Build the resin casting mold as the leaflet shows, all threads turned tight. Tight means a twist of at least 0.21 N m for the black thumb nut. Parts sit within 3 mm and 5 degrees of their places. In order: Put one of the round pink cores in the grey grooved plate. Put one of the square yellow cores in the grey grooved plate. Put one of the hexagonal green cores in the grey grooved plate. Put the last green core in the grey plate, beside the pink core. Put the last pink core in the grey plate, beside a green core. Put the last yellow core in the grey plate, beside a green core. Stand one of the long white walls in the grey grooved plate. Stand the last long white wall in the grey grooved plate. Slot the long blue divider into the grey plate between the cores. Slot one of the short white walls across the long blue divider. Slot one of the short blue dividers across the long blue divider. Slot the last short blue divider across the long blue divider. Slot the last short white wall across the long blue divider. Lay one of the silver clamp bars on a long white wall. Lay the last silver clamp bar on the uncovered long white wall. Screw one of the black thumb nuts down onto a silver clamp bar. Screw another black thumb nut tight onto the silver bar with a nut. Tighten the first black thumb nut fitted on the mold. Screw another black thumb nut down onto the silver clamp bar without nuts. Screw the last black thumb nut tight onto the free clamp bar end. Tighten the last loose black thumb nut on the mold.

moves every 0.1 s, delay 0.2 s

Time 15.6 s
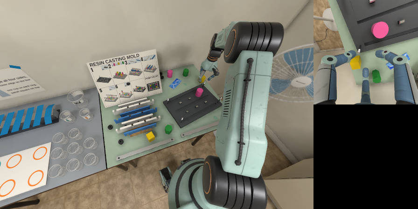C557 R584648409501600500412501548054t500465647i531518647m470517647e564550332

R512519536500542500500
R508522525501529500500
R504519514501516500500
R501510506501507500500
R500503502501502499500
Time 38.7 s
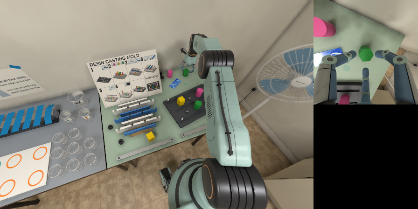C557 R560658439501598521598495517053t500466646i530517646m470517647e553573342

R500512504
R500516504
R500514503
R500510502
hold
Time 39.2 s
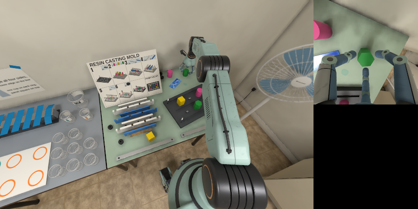C557 R560664441501598520599496516053t500466646i530517646m470517647e554581344

hold
R500500500t500505500i495497500m505497500
Rt500511500i490494500m510494500
Rt500511500i490494500m510494500
Rt500502500i496498499m504498499
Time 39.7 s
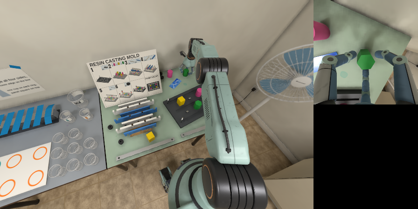C557 R560665441501598520599496516044t500470646i526515647m474515647e554582344

Rt500510496i486492493m515492493
Rt500520490i474485484m526485484
Rt500527486i468482479m532482478
Ri470483480m531482479
Ri470483481
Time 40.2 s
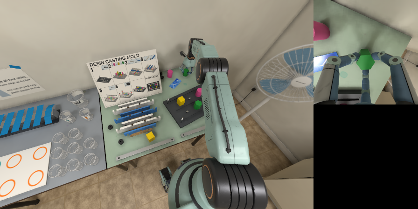C557 R560665441501598520599496516032t500476645i521511645m479512645e554582344

hold
hold
R500492500
R500482499
R501469492497500503500
R501458483493500507500
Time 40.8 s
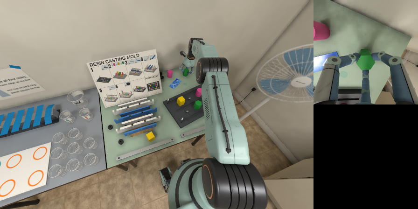C557 R560663441501598520599496516032t500476645i520512645m479512645e554579344

R501460469488500512500
R500470458483499517500
R500483453480499519500
R500494450479500520500
R500499449479500520500
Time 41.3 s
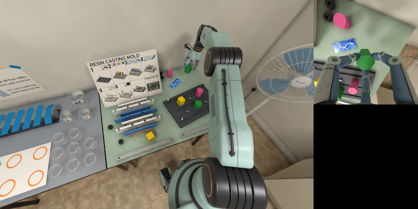C557 R560645425481598500597519515032t500476645i520512645m479512645e561568341

R500500449478499520500
R500501449478499520500
R499502449478499520500
R499502451480499519500
R500502455481499517500
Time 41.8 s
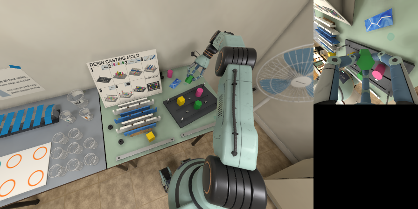C557 R559644397448578465583555501032t500476645i520512645m479512645e570569339

R500501466485499513500
R500501479491500509500
R499501489495500504500
hold
R500500500
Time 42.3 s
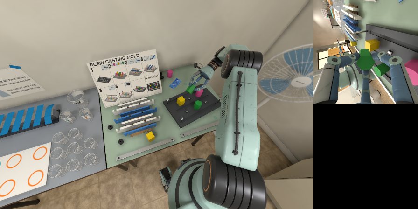C557 R558644378433553448568572485032t500476645i520512645m479512645e574571339

hold
hold
hold
R500500499505497502500
R500500499512492503500
